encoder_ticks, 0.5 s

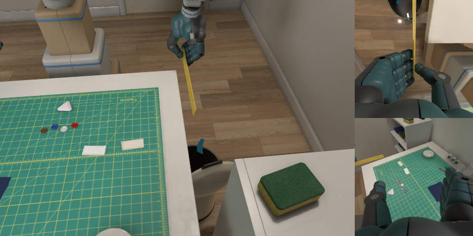R joints 22 11 97 54 -78 46, 605 -72 1032, 42 71 -57, 86 -52 -1, 156, tips 0 -96 181, 43 93 184, 14 93 184, -14 93 184, -43 93 184. L joints -10 43 94 48 -91 91, 277 485 789, -15 -9 -98, 4 -100 9, 0, tips 0 13 180, 43 -9 182, 14 -9 182, -14 -9 183, -43 -9 182. Torso joints 629. Camera 1143 380 1423, -65 6 -76, 10 100 -1
2297,2177,3152,2660,1155,2572,156,0,-96,181,43,93,184,14,93,184,-14,93,184,-43,93,184,1932,2541,3119,2599,1008,3088,0,0,13,180,43,-9,182,14,-9,182,-14,-9,183,-43,-9,182,629

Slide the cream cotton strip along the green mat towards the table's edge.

2297,2177,3152,2660,1155,2572,156,0,-96,181,43,93,184,14,93,184,-14,93,184,-43,93,184,1932,2551,3111,2604,1015,3082,0,0,0,175,43,2,177,14,2,177,-14,1,178,-43,-2,180,629
